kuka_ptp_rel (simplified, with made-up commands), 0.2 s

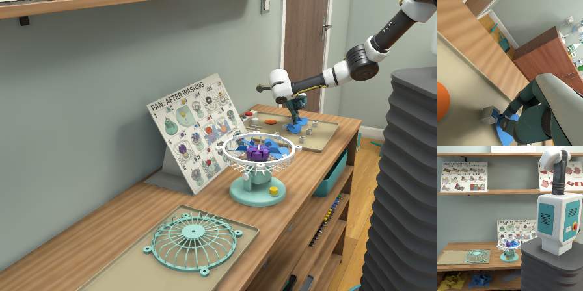R joints 10 37 52 3 -96 106, 216 -638 39, -26 9 -96, -63 -77 10, 0, tips 15 40 124, 16 53 125, 7 44 66, -10 41 59, -21 40 53. Torso joints 455. Base. Camera 779 893 627, -13 -90 -41, -99 16 -2

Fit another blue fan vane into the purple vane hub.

PTP_REL {A1 -0.90, A2 0.66, A3 2.07, A4 0.87, A5 -1.35, A6 0.13}
SET_middle({middle_x 0.0, middle_y 0.0, middle_z -1.4})
SET_ring({ring_x 0.1, ring_y 0.2, ring_z -1.2})
